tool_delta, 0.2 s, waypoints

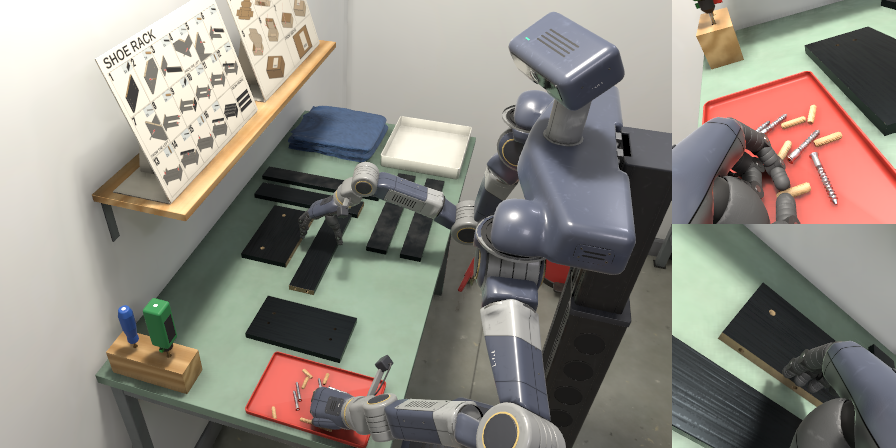R -36 1035 1256, 0 100 0, -95 0 31, 92, tips 15 -7 124, 21 100 125, 4 100 125, -12 101 122, -28 101 104. L 0 1092 751, 6 89 44, 95 8 -30, 0, tips 18 -36 106, 20 -54 108, 6 -45 62, -10 -43 56, -22 -42 51. Base. Camera 1093, 0 62 79, 100 0 0

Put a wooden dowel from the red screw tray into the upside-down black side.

R500500500500500500499t500499500i500499500m500499500r500500500l500500500 L504499493500500500501t501496498i500505497m500500500r500500500l501501500 B500500500
